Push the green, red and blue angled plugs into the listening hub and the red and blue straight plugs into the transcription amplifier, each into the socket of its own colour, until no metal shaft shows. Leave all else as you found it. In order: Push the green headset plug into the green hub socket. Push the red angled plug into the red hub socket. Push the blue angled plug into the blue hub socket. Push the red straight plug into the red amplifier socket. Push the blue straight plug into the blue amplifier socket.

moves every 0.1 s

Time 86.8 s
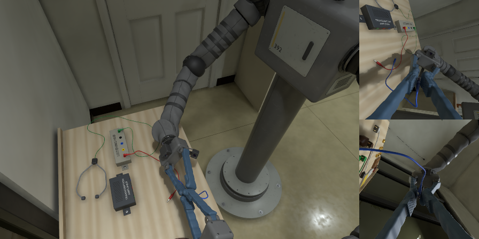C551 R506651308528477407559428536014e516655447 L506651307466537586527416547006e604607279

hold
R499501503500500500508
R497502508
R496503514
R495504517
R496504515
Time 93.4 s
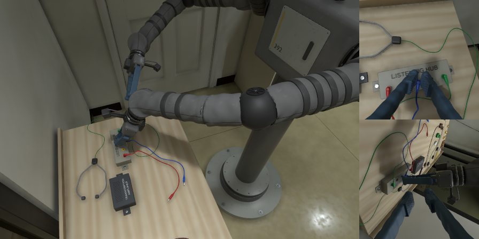C551 R452661406493532406549418469022e509616527 L442686372451587502501498600006e546602339

L500512500
L500514500
L500515500
L500514500
hold
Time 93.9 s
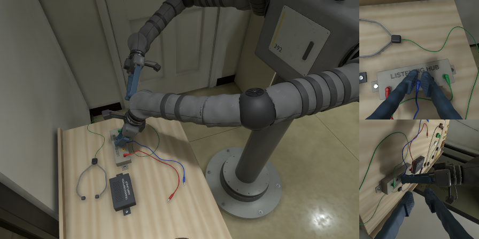C551 R452661406493532406549418469022e509616527 L442688372451587502501498600006e546603340

L500509500500500500500
hold
hold
hold
L500506500
L500503500
L500501500
L500500500
L500499500
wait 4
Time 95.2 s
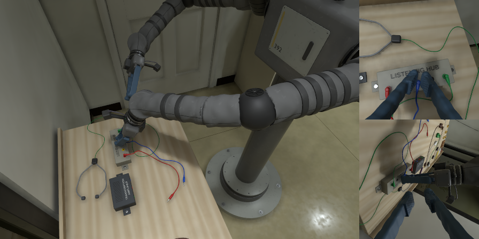C551 R452662406493532406549418469022e509616527 L442688372452587502501498600006e546603340

hold
L500498500
hold
hold
L500498500500500500510
L500498500500500500508
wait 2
L501498500
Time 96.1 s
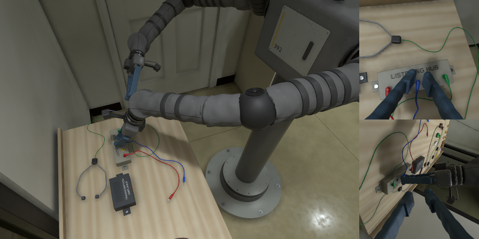C551 R452662406493532406549418469022e509616527 L441687372451587502501498600014e546603340

L502493501
L507487497500498500508
L515482491500494499500
L527482479500487498500
L539485466499480498500
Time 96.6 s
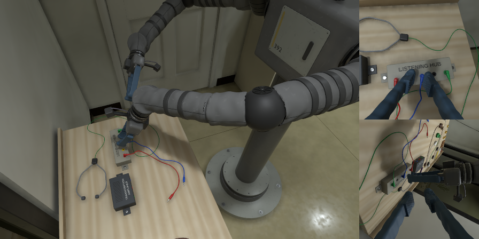C551 R452662406493532406549418469022e509616527 L447682368452588498493498600022e547597334

L549491456499474498500
L556494450498471498500e518464464
L558499447498469499500e519469467
L559503446498468500500
L559509446498468501500
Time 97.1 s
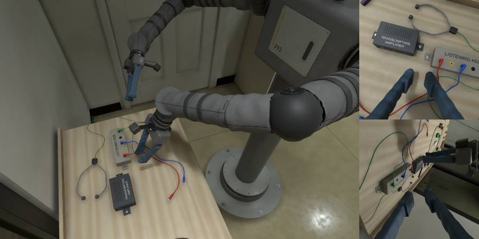C551 R452662406493532406549418469022e509616527 L469680348457587478455500589022e554584320

L558514447497469502500
L557518448496470502500
L556520449496470503500
L549518455496474504500e512501484
L540514464497479504500
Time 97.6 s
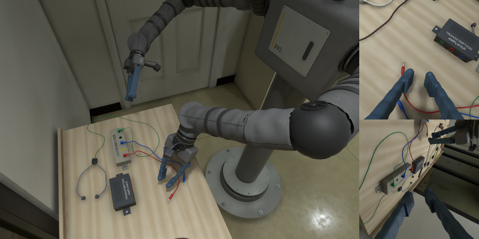C551 R452662406493532406549418469022e509616527 L490687329465584459424500565022e561582310

L526510476497486503500
L514505487
L506503494499496500500
hold
hold
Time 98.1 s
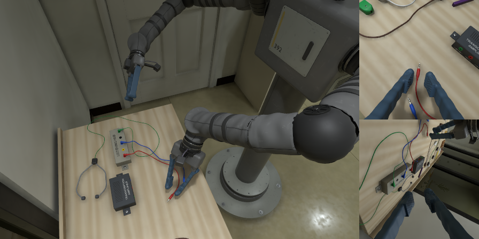C551 R452662406493532406549418469022e509616527 L495689324468583454418500557022e563583308

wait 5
L500501500
hold
hold
L499501499500500500495
L499502498
L497505496500501500500
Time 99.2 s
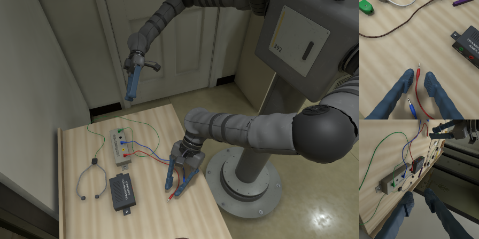C551 R452662406493532406549418469022e509616527 L495689324468583454418500557022e563583308

L496508494
L495510492
L495511491
L496512492
L496513493
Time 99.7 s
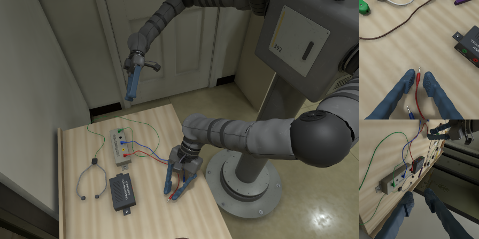C551 R452662406493532406549418469022e509616527 L493693321468583454418500558017e563586307

L497511496
L498508498
L499504499
L499503499500501500491
L499503499500501500491
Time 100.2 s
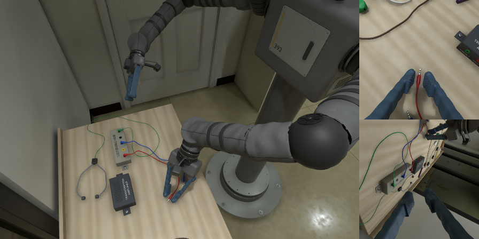C551 R452662406493532406549418469022e509616527 L493695320468583454418500558017e563588307

L499503499500500500491
hold
hold
L499502499500500500495
hold
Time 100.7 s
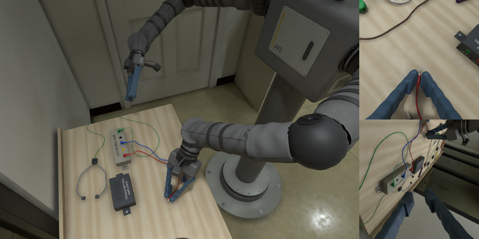C551 R452662406493532406549418469022e509616528 L493695320468583454419500558006e563588307

L500502499
hold
hold
R500500494498502498500 L500497499
R501500487496503495500 L500492500500501500500
R504501473491506489500 L496483502501508499500
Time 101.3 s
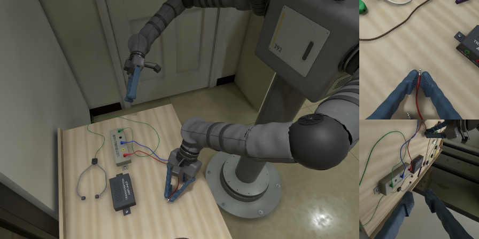C551 R452661403492530405546416470022e509617527 L493694320467583455419500559005e563588307

R506500462487509484500 L492476506503517497500
R507501450483511480500 L484475511505533494500e518478483
R507500444480512478500 L478477516506547492500
R508501441478512476500e510563462 L473481521506558494500e528495473
R507501442477511475500e515567458 L471485522505562498500e528506472
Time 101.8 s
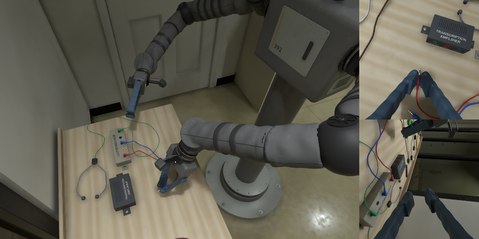C551 R455662383485510402516402488022e508632517 L485686325458589480460502592005e569581301

R507501448479509477500e518563457 L472491521504560503500e524513476
R505501454481507480500 L474495519503556507500e517515483
R505501462484505484500 L477497516502549510500e512517488
R504500470487504487500 L481498513502540510500
R503500479490503491500 L486499509501529509500
